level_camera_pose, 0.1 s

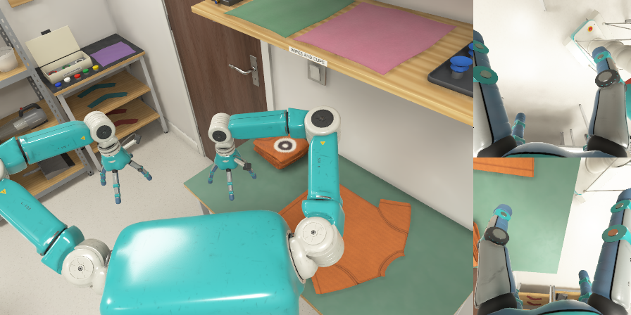R -140 894 856, 0 100 0, -100 0 -2, 126, tips 0 -73 123, 95 0 110, 0 72 123, -95 0 110. L -458 800 803, 0 100 0, 100 0 2, 126, tips 0 73 123, 96 0 108, 0 -73 123, -96 0 108. Base. Camera 1895, -10 68 73, 99 14 0
R465723464500600500400500498126t500500500i500500500m500500500r500500500 L386700451500600500600500502126t500500500i500500500m500500500r500500500 B500500500

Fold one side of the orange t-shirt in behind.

R465724464500600500400500498126i502500498r498500498 B506503459
